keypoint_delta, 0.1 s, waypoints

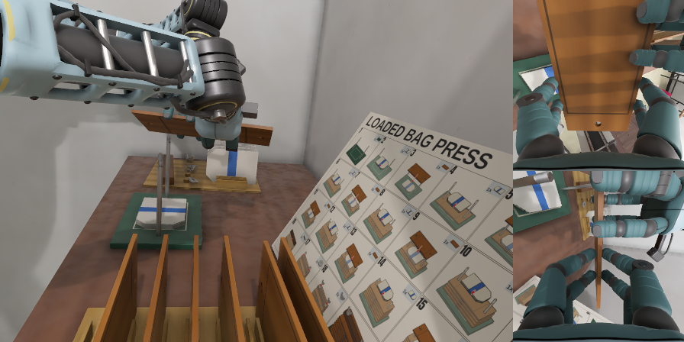R -43 102 623, 2 37 93, 2 -93 37, 6, tips 19 -10 130, 19 11 131, -19 11 132, -19 -11 131. L -115 115 668, -4 90 -43, -1 -43 -90, 107, tips 19 61 131, 19 -62 131, -19 -62 131, -19 61 131. Base. Camera 333, 3 27 96, 100 -10 0

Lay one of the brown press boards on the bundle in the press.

R500499497499543484501458517t500476500i500523500m500524499r500477500 L500499501501507514500495487t500485503i500525504m500525504r500478504 B500500500
